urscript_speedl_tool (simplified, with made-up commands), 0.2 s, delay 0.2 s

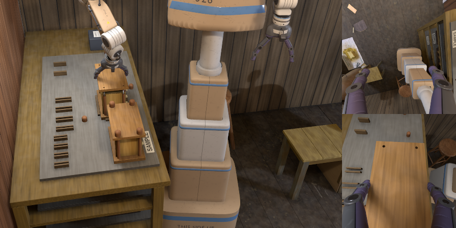R -224 1023 1602, -12 86 49, 97 0 23, 121, tips 0 -70 147, 0 68 147. L 424 787 1395, 0 100 0, -100 0 1, 126, tips 0 75 146, 0 -74 147. Base. Camera 1205, 3 61 79, 100 -4 0

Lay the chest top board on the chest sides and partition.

right: speedl(in_tool([-0.003, -0.002, 0.010, 0.00, 0.00, 0.00]), a=5)
right: rq_move(41)
right: set_thumb([0.000, 0.000, 0.000])
right: set_index([0.000, 0.000, 0.000])
left: speedl(in_tool([0.000, 0.000, 0.000, 0.00, 0.00, 0.00]), a=5)
left: rq_move(0)
left: set_thumb([0.000, 0.000, 0.000])
left: set_index([0.000, 0.000, 0.000])
set_base([0.000, 0.000, 0.00])
